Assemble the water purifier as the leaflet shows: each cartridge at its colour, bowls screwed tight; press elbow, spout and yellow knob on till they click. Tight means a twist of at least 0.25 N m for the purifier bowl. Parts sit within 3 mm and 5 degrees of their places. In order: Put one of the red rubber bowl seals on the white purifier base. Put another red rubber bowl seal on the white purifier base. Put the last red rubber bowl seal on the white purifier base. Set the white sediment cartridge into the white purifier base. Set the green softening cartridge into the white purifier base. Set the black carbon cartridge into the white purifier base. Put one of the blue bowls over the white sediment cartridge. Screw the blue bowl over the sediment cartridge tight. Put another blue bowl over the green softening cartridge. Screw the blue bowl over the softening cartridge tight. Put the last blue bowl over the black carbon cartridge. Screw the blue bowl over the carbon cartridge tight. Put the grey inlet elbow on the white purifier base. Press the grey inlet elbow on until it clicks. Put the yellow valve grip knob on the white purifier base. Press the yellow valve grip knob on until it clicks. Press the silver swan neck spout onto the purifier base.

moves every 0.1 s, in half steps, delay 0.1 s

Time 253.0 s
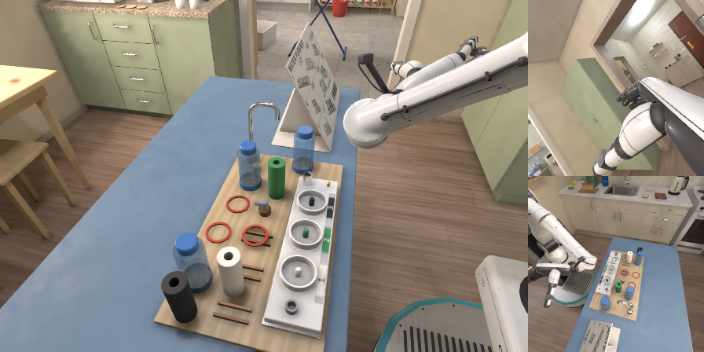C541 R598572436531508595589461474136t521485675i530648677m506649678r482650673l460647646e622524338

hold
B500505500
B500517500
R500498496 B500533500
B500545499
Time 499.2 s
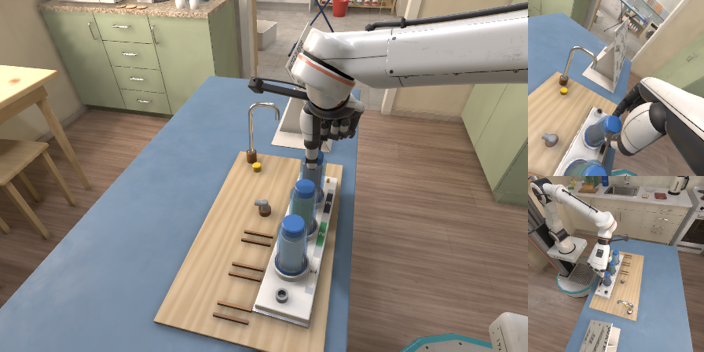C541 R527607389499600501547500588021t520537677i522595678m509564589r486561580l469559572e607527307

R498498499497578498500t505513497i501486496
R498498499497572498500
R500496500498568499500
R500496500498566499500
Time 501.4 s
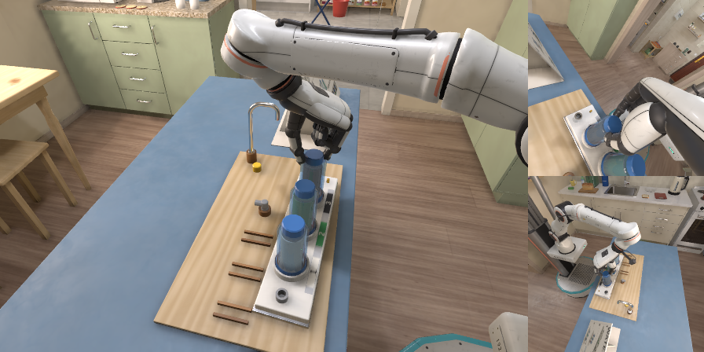C541 R527607389500600500597500525023t521537677i521597678m509564589r486561580l469559572e585545321

R503498499500448500500t501497500i501501500
R501498498502436501500t500495500i500504500m500499502r500499501l500499501
R499496497502430501500t500495500i500505500m500499507r500497504l500500504
R502496497502426501500m500499508r500496506l501498505
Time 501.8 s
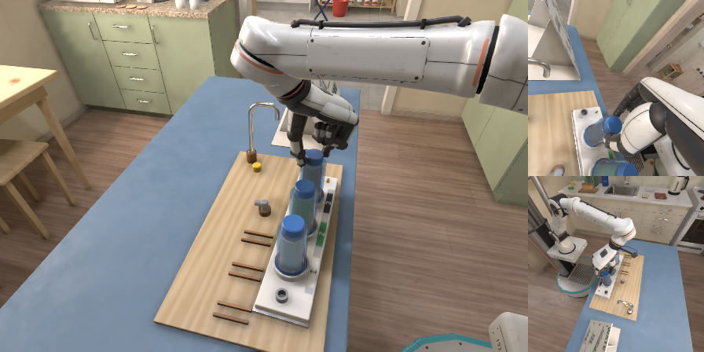C541 R527608389501600499579500561028t522532677i521600679m509563591r486560581l468558573e596534313

R504496498502424504500t500499500m500500509r500498509l501498508
R502496497502418504500m500499507l501498506
R501496498502412501500m500498505r500500506l500501504
R503496499501408503500m500500503l501500502
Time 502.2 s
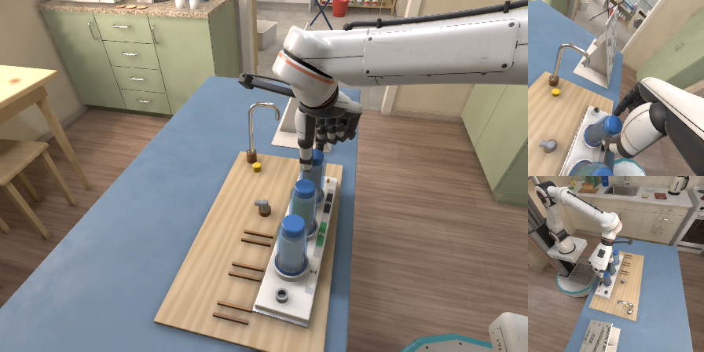C541 R527608388501600499530500595031t521530677i521603679m509562602r486557590l469556582e612525304

R504496498502406504500m500501503r500500503l501500502
R504494498502418504500
R504496498502432504500l500499501
R504496500500442504500
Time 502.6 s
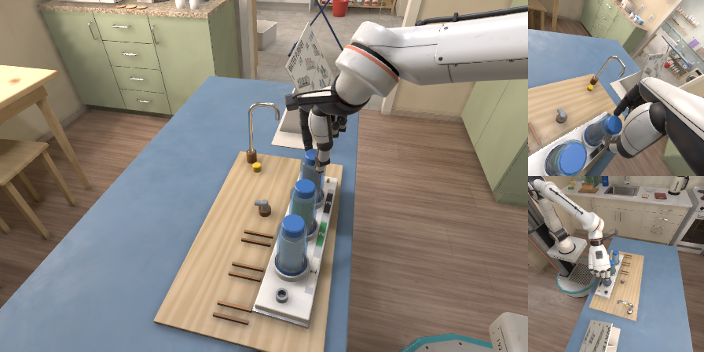C541 R527607388502600500465501594031t521530677i521603679m509562605r486557594l470556584e625521299

R503496502500448504500
R503498502501452503500
R502498501501454503500
R502496501501454503500
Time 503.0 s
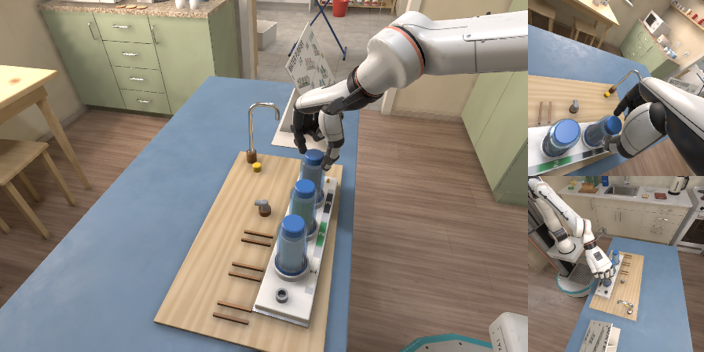C541 R527607388501600500432501573031t521530677i521603679m509562605r486557594l469555584e628521299

R502498501499454502500
R503498499499454502500
R502500501499452502500
R502498501499448502500
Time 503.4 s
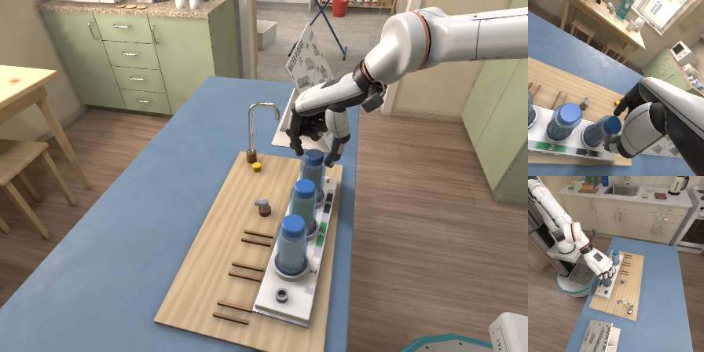C541 R527607388501600501411500545031t521530677i521603679m509562605r486557594l469555584e627521303

R500498500497444501500
R500498500497440501500
R502500501497436501500
R503500499497430501500
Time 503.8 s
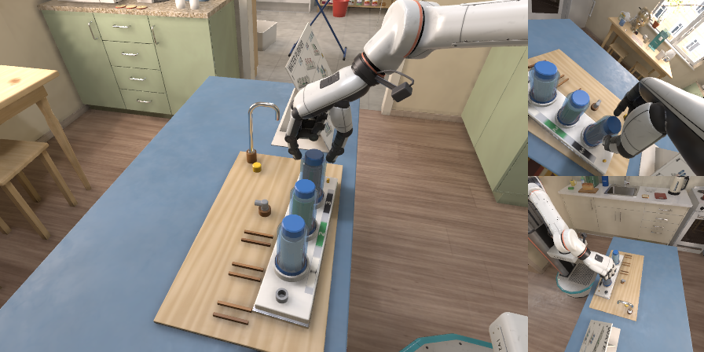C541 R527607389500600501400500502031t521530677i521603679m509562605r486557594l469555584e622524313

R501500498498422499500
R500500500498444499500
R502500501496476500500
R503498499
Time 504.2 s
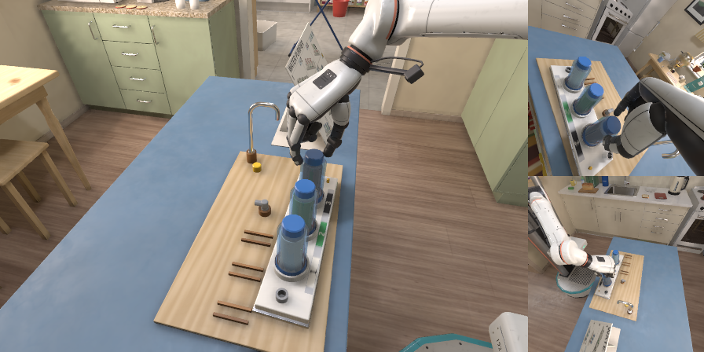C541 R527607389499600502409500458031t521530677i521603679m509562605r486557594l469555584e615529323

hold
Rt500502500i500497500
Rt500506500i500493500
Ri500493500
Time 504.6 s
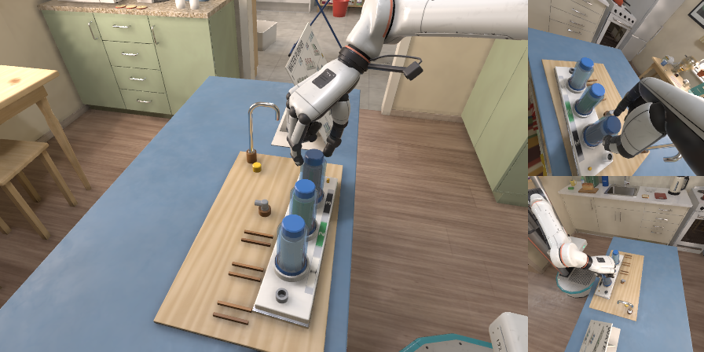C541 R527607389500600500409500458029t522531677i521602679m509562605r486557594l469555584e615530323

Rt500505500i500493500
Rt500505500i500493500
Rt500501499i500496499
Rt500506499i501492498m500500499r500500498l501500499
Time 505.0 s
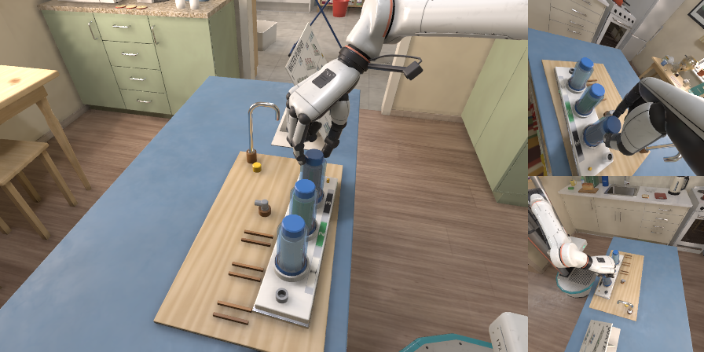C541 R527607389500600500409500458022t522536677i521595679m509562605r486557593l470555584e615530324

Rt501511497i502488496m500499495r500500496l501501496
Rt501514497i502487496r500500496
R503498499500524500500t501513497m500500495r500500496l501501496
R501498498500560500500m500500495r500500496l501501497
R502496497502576501500r500500496l501501497
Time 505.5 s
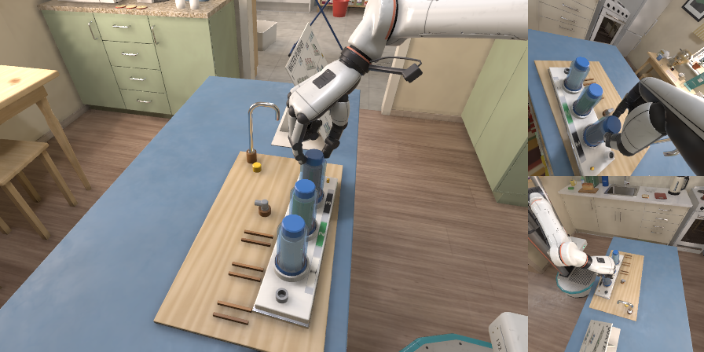C541 R527607389500600499402500478020t521537677i522594678m509562598r486557588l470557579e618527318

R504496498502572501500m500500496r500501496l500501497
R502496497502566501500m500500496r500501496l500501497
R502496497503560502500i501487497m500500496r500501496l500501497
R502496497503556502500m500501496r499501496l500501497
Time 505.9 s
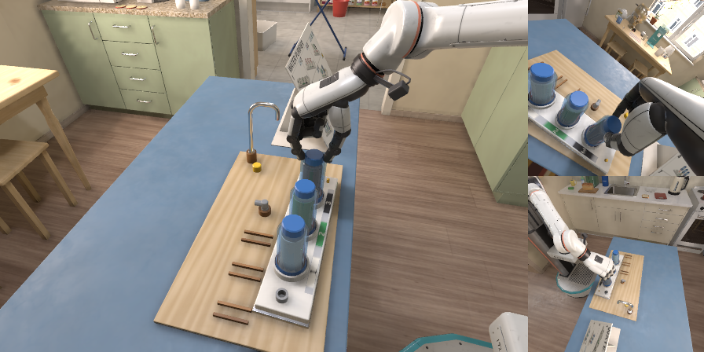C541 R527608389500600499404501529020t521537676i522594678m509562593r486558583l470558575e625522306

R502496497502552501500
R501496498502548501500m500502498r499502498l500501498
R501496498503546499500
R502496497503546499500
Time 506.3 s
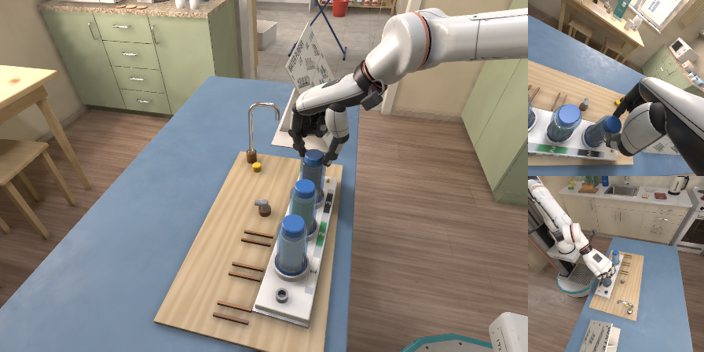C541 R527608389500600499422501562021t521537676i521595678m509564589r486560580l469560572e628521301

R500496496503546499500
R499496497503546499500
R499496497501550498500
R501496498500554500500
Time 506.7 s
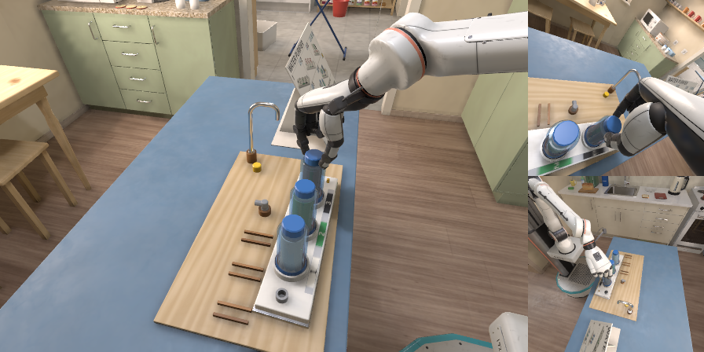C541 R527608389500600499449500586021t520537676i521595678m509564589r486560580l469560572e627521299

R501496498501558498500
R499496497501568498500
R499496497501580498500
R498496499501586498500
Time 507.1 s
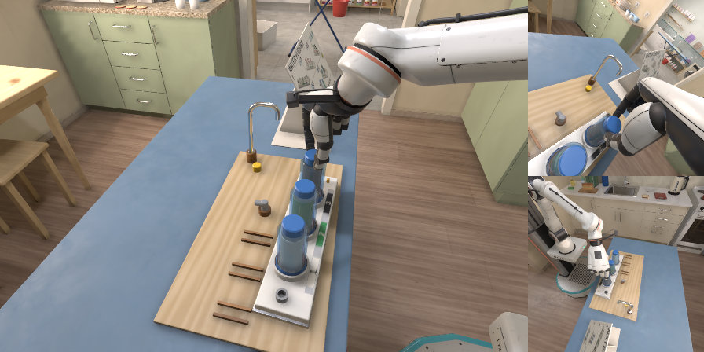C541 R527608389499600500498500600021t521537676i521595678m509564589r486560580l469560572e620522301

R498496499499590497500
R498496499499588497500t504512497r500502499
R498496499499584497500
R498496499498578496500
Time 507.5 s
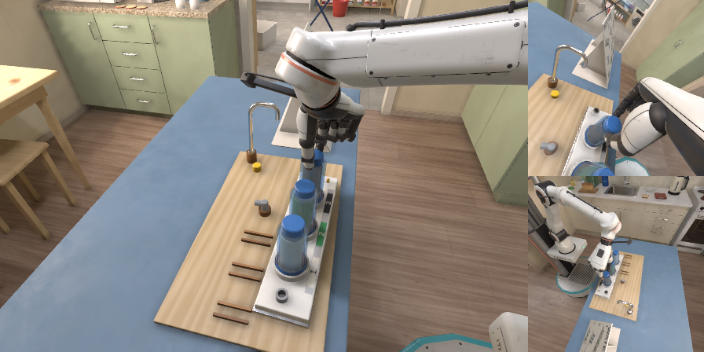C541 R527608388499600501560500580021t521537676i521595678m509564589r486561579l469560572e603529309

R498496499497572498500
R500496500498568499500
R500494500498566499500
R500494500498556499500
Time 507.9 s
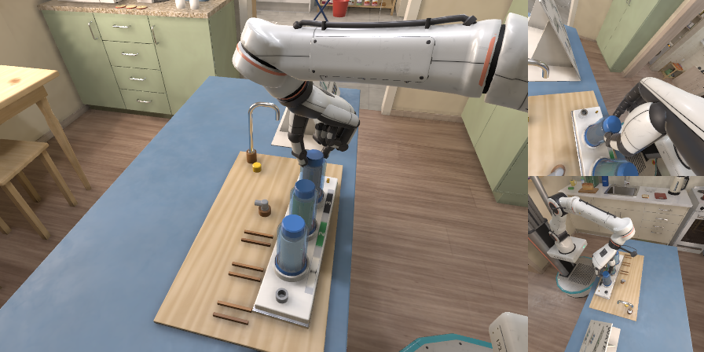C541 R527608388500600501592500538021t522537676i521595678m509564589r486561579l469560572e589541318

R500496500497528501500
R500496500499508502500
hold
R500494500
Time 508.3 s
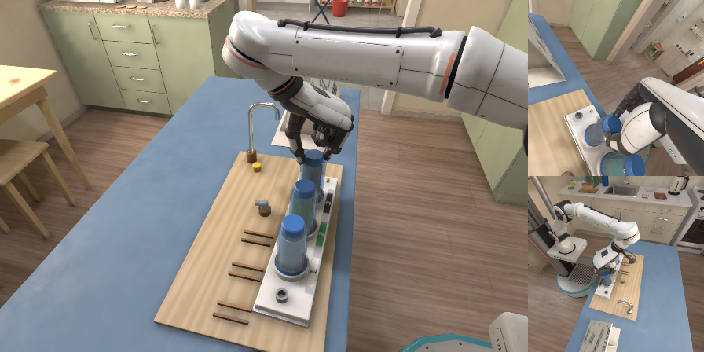C541 R527608388500600500597500526021t522538676i521595678m509564589r486561579l469560572e586545321

R501498498
Rt502511498
hold
hold
R500496500500504500500t501508498i502490498
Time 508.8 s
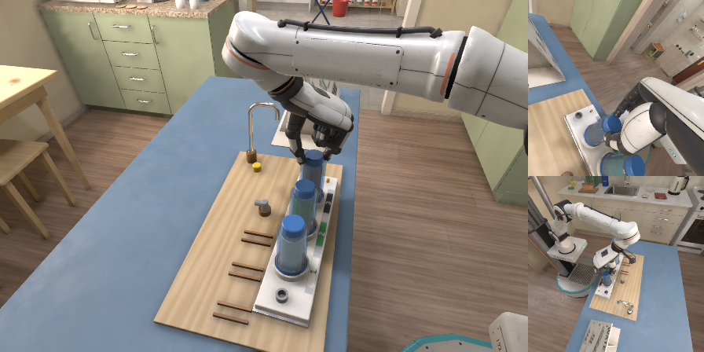C541 R527608388500600500597500526021t522538676i521595678m509564589r486561579l469560572e586545321

R499496502500506500500t500502500i500497500
R499496502499502502500t500499500i500501500
R502498501499492502500t501498500i500501500
R503500499500468500500t501498500i500501500
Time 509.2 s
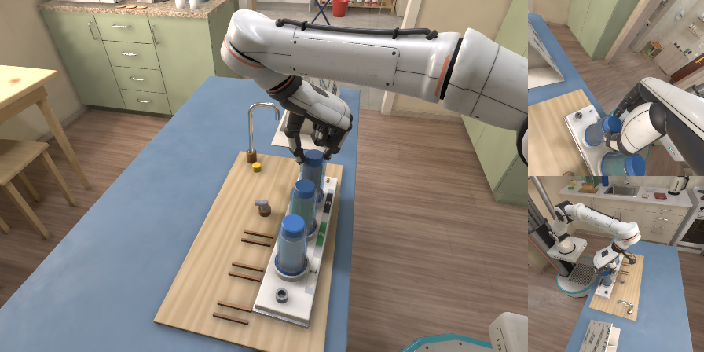C541 R527608389500600500596500526023t522536676i521598678m509564589r486561579l469560572e585545321

R501500498500446500500t501497500i500502500
R501496498502436501500t500495500i500506500m500499503r500499502l500499502
R501496498502432501500i501505499m500499508r501498506l500498505
R502496497502426501500t499497500m499499508r501495507l501496506
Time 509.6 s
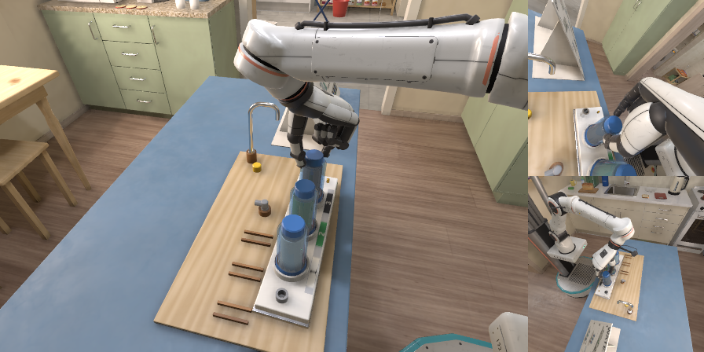C541 R527608389501600499575500566030t522532676i521603678m509563593r486560582l469558574e596534313

R503496499503422502500i501500500m499500509r500498508l501499505
R503494499502418504500i500499500m500499508l500500505
R504496498501412503500m500500503r499501505l500500504
R504496498501408503500m500500503
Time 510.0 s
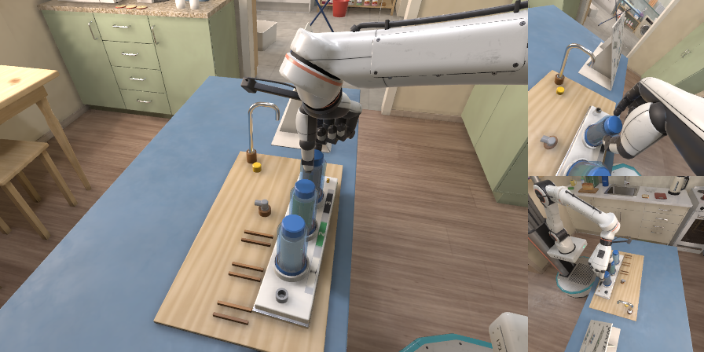C541 R527608389501600499521501598031t522530676i522603678m509562603r486558590l469557581e613525304

R502496497502406504500r500500503l501500502
R503494499502418504500r500499502l501500502
R504494500502434504500
R503496499502442504500l501499501
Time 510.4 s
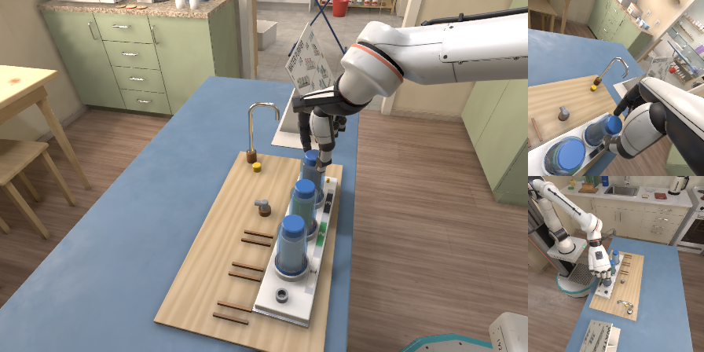C541 R527608388502600500460501592031t521530676i522603678m509562605r486557594l470556584e625521299

R503496499501446503500
R503498502501452503500
R503498502500454504500
R502498501498454503500
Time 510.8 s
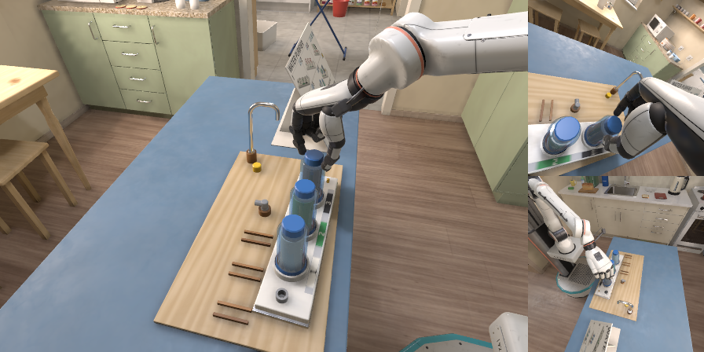C541 R527608388501600500429500570031t521530676i522603678m509562605r486557594l470556584e628521299

R502496501499454502500
R502498501499454502500
R502498501499452502500
R502498501499450502500
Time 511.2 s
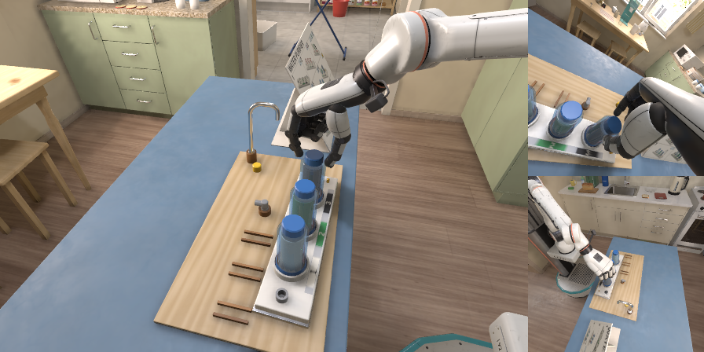C541 R527608388501600501409500540031t521530676i522603678m509562605r486557594l470556584e626521303

R502498501499444502500
R502500501499440502500
R500500500497438501500
R501498498498430499500
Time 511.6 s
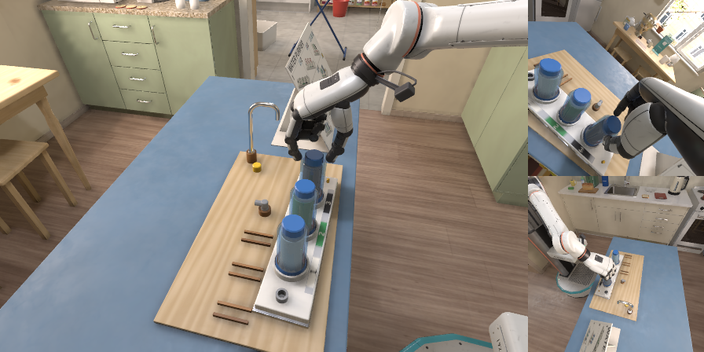C541 R527608389500600501400500497031t521530676i522603678m509562605r486557594l470556584e622524313

R503498499498422499500
R502500501496442500500
R502500501496476500500
hold
